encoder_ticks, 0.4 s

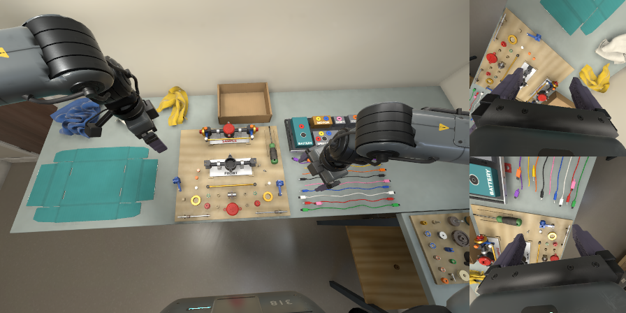R joints 120 55 -125 133 -71 6 55, 354 -261 222, 0 1 -100, -94 -33 0, 94. L joints 130 35 -129 109 -67 26 97, 475 222 311, 0 0 -100, 87 49 0, 94. Torso joints 679. Base. Head -3 69. Camera 216 -3 766, 36 -2 -93, -6 -100 0
3418,2672,623,3567,1238,2117,2673,94,3531,2452,584,3291,1285,2341,3152,94,679,0,0,2048,2011,2830

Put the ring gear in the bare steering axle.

3417,2666,624,3566,1235,2117,2678,94,3499,2565,579,3456,1284,2224,2879,94,679,0,0,2048,2011,2830
